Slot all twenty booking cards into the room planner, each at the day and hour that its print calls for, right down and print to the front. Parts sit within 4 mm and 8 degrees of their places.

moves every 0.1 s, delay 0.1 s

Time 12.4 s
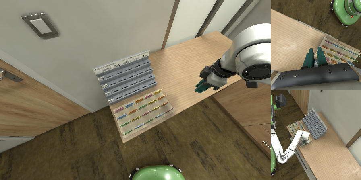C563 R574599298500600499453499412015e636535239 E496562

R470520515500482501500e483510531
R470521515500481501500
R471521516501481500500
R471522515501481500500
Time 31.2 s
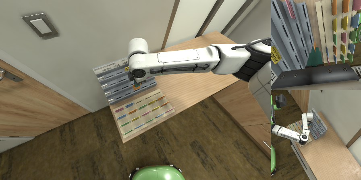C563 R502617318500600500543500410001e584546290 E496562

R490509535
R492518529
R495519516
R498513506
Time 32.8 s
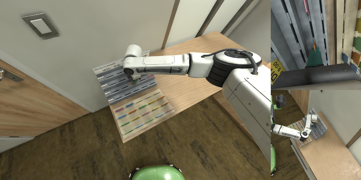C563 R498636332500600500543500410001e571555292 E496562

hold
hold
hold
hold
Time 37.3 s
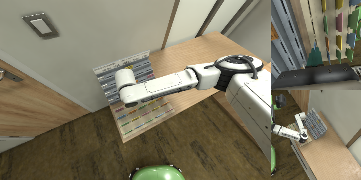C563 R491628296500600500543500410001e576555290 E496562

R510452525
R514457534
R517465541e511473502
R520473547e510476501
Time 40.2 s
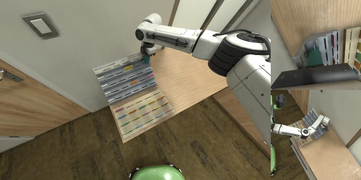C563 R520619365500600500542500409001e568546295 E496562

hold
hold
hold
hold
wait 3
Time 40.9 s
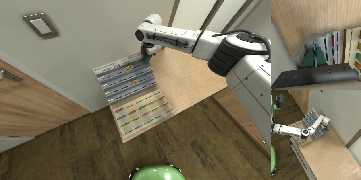C563 R520620365500600500542500409016e568546295 E496562

hold
hold
R500486499e503489502
R498473497
R492466487
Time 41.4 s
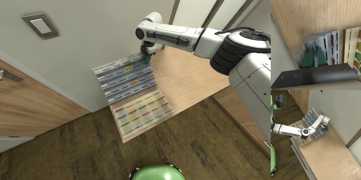C563 R520616364500600500542500409016e569544295 E496562

R485471474
R480484463
R475497457e512497497
R474507455
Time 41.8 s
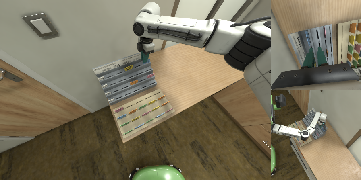C563 R511607350500600501542501409016e576539294 E496562

R475511455
R475514455
R474515456
R475517456e493512500
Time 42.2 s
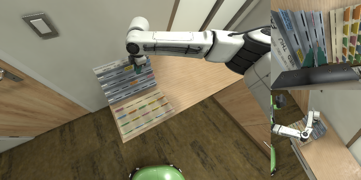C563 R502611334500600501542501409016e577542293 E496562

R475519457e491513500
R476520457e489514500
R476520458
R476521458
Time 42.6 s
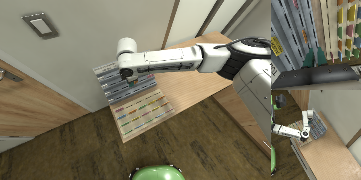C563 R491620316500600500542500409016e574548293 E496562

R476522458
R476522458
R477523459e478518498
R479522463
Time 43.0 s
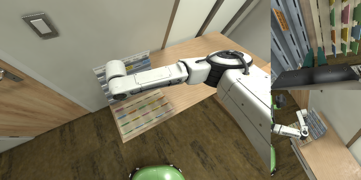C563 R481629298500600500542500409016e567556292 E496562

R482520468
R488516479
R494512490
R498506497
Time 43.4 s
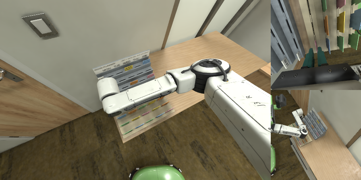C563 R474638287500600500542500409016e558564291 E496562

R500502500
hold
hold
R500508500500499500500
R500516500
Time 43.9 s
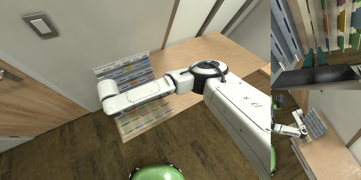C563 R474638287500600500543500409016e558565290 E496562

R500517499
R500512500
R500506500500500500500
hold
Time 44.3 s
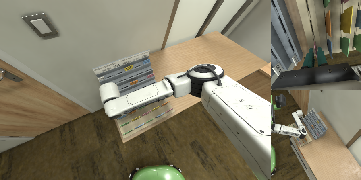C563 R474644287500600500543500410016e558567289 E496562

hold
R500499500500500500484
hold
hold
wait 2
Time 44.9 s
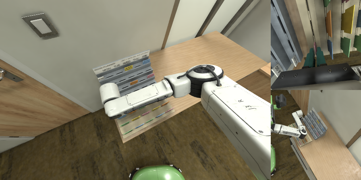C563 R474645287500600500543500410007e558567289 E496562

hold
hold
hold
R500484500
R501467500e503482508
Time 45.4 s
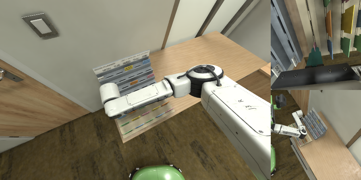C563 R474644287500600500543500410001e558567289 E496562

R502455503e505475510
R504452507e507472510
R507452514
R512455522
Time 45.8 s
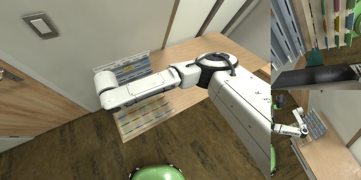C563 R476623290500600500543500410001e561555294 E496562

R517462531
R520470537
R523478541
R524485544e519485499
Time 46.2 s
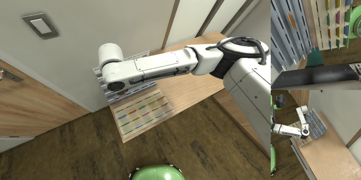C563 R483611302500600500543500410001e567548294 E496562

R525492546e515487499
R525497546e514491498
R526501546e510496498
R526504546e508498498
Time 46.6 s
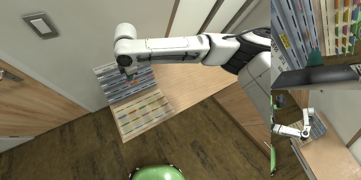C563 R493608322500600500543500410001e574543294 E496562

R525508546
R524510545
R522512540
R519512533
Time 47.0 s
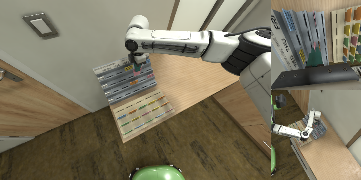C563 R504611341500600500543500410001e576543293 E496562

R512511520
R505508509
R501505503
hold
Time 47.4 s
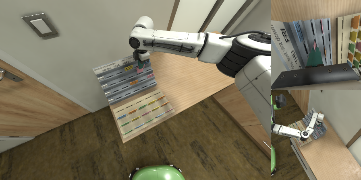C563 R509616348500600500543500410001e574545293 E496562

hold
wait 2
R500505499
R500512499e498503500
R500520499
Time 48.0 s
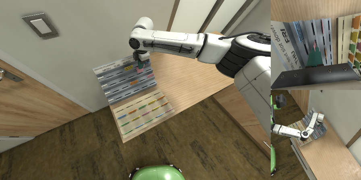C563 R509617348500600500543500410001e574546293 E496562

R500524499
R500526499
R500516500500501500500
R501507500
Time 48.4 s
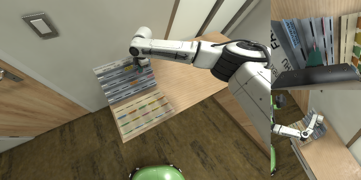C563 R509627348500600500543500410001e572551292 E496562

R500504500500500500515
hold
hold
hold
